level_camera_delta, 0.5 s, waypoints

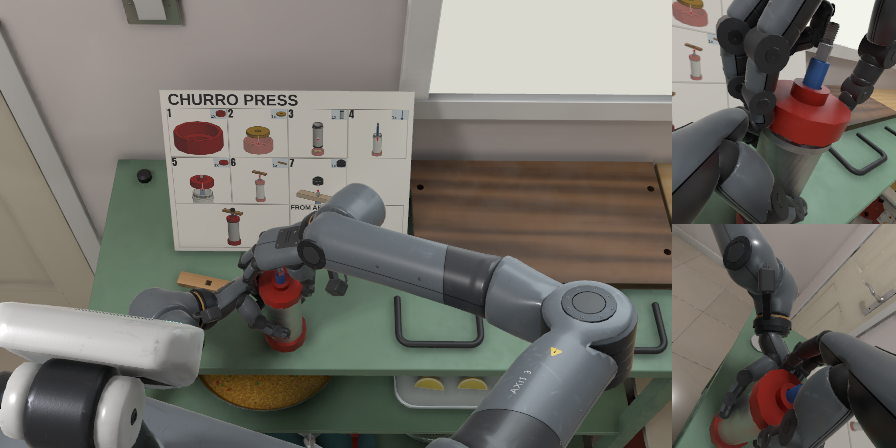R -79 1055 583, 1 100 0, -98 1 19, 61, tips 17 8 124, 27 86 125, 6 87 124, -13 41 58. L -73 1147 581, 76 62 -20, -26 0 -97, 46, tips 17 -15 123, 26 -76 124, 6 -80 125, -14 -43 56. Base. Camera 1223, 0 84 55, 100 0 0

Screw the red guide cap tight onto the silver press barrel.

R501501501501583500485t501527496i499487499m500484497r500500500 L500500499500500500486t502479496i501509498m498514497r500501501 B500500500
